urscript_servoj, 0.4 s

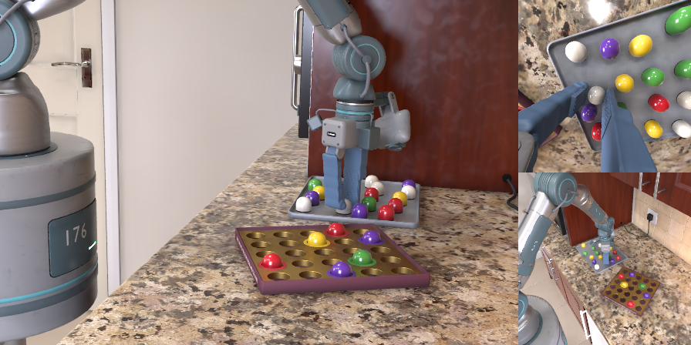R joints -26 46 97 0 37 54, 551 249 23, -1 0 -100, 48 88 -1, 27. Torso joints 285. Camera 727 -976 361, -26 94 -23, 96 27 2
servoj([-0.4461, 0.8027, 1.6949, 0.0001, 0.6490, 0.9456])
rq_move(178)
set_torso([0.285])

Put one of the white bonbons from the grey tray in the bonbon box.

servoj([-0.4467, 0.8026, 1.6950, -0.0007, 0.6505, 0.9469])
rq_move(187)
